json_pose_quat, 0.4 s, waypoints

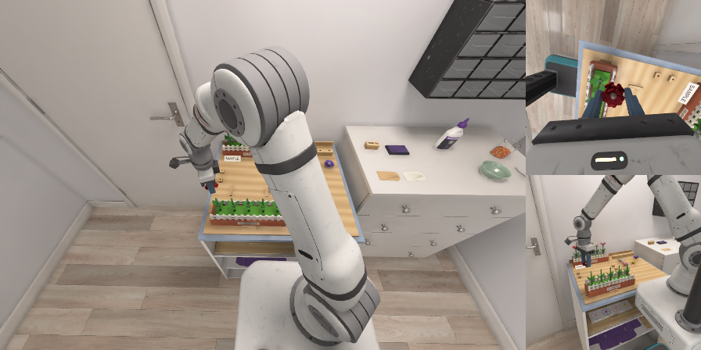R 426 361 197, 0 0 -100, 95 32 0, 40. Base. Head 2 51. Camera 1 153 793, 63 2 -78, 3 -100 0
{"arm": {"position": [0.426, 0.361, 0.197], "rotation": [0.002, 0.583, 0.813, -0.001], "gripper": 0.040}, "base": [0.000, 0.000, 0.000], "head": [0.031, 0.890]}

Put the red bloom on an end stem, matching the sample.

{"arm": {"position": [0.394, 0.347, 0.187], "rotation": [0.012, 0.583, 0.812, 0.016], "gripper": 0.039}, "head": [0.029, 0.888]}
